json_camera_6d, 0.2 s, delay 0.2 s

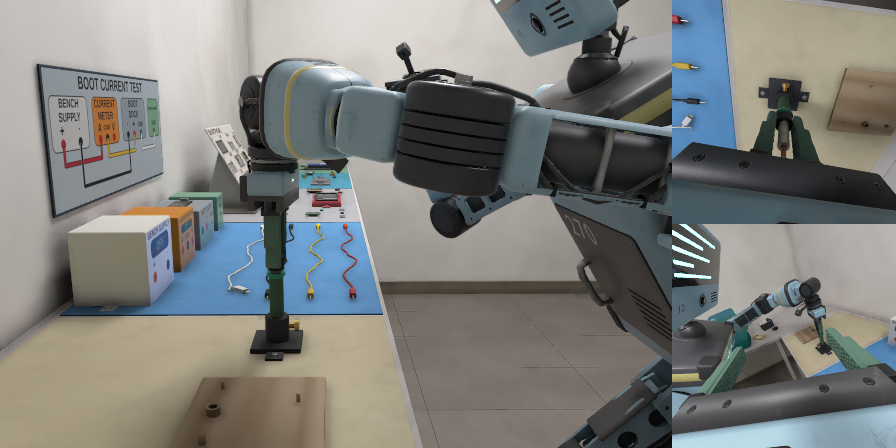R 137 -250 1088, -26 28 -93, -96 6 28, 110. L -83 45 789, 0 98 20, -12 20 -97, 21. Camera 336, 0 -98 -21
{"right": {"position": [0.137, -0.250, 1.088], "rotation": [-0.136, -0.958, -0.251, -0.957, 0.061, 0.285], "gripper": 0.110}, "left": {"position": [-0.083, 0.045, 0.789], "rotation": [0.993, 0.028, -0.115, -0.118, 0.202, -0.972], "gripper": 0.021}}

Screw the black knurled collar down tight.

{"right": {"position": [0.137, -0.250, 1.089], "rotation": [-0.136, -0.958, -0.251, -0.957, 0.062, 0.284], "gripper": 0.110}, "left": {"position": [-0.084, 0.045, 0.790], "rotation": [0.984, 0.037, -0.172, -0.176, 0.197, -0.964], "gripper": 0.039}}
